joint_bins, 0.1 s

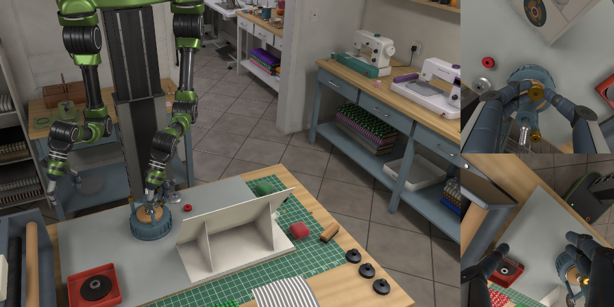R joints 25 0 122 -14 -85 -162, 442 -421 1071, -1 0 -100, -68 73 1, 90, tips 0 -54 146, 12 53 146, -12 53 147. L joints -31 24 81 14 -68 158, 577 -110 1023, 0 0 -100, 61 -79 0, 16, tips 0 17 145, 12 -16 147, -12 -16 146. Torso joints 779. Base. Camera 1696 -336 1971, -76 35 -55, 42 91 0

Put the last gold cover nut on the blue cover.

128 128 128 128 128 128 182 128 128 128 128 128 128 128 128 128 126 130 127 123 129 136 1 128 128 128 128 128 128 128 128 128 128 128 128 128
